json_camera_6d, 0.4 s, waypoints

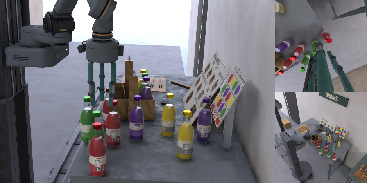R -117 28 1244, -4 94 33, 9 33 -94, 50. Base. Camera 660, 3 -95 -31
{"arm": {"position": [-0.117, 0.028, 1.244], "rotation": [0.995, 0.007, 0.099, 0.091, 0.331, -0.939], "gripper": 0.050}, "base": [0.000, 0.000, 0.000]}

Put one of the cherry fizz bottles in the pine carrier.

{"arm": {"position": [-0.130, 0.074, 1.205], "rotation": [0.995, 0.002, 0.097, 0.091, 0.320, -0.943], "gripper": 0.050}, "base": [0.000, 0.000, 0.000]}
